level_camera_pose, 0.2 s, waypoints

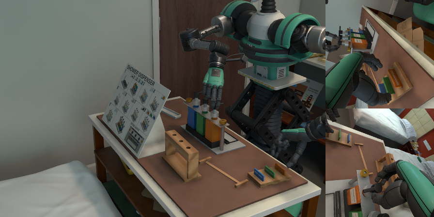R 198 615 1454, -8 100 -4, -18 -5 -98, 25, tips 15 27 124, 24 67 125, 6 68 125, -10 40 66, -22 39 60. L 408 728 1227, -52 83 -21, 38 0 -93, 63, tips 15 -8 124, 24 -86 125, 7 -86 125, -10 -40 66, -21 -39 59. Base. Camera 1627, 0 40 92, 100 1 0
R550654613492600496482495402025t500500500i500500500m500500500r500500500l500500500 L602682557448583479538500407063t500500500i500500500m500500500r500500500l500500500 B500500500

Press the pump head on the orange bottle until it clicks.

R550654613492600496482495402018t500504500i500496500m500496500 L602682557448583479538500407064r500500499l500500499
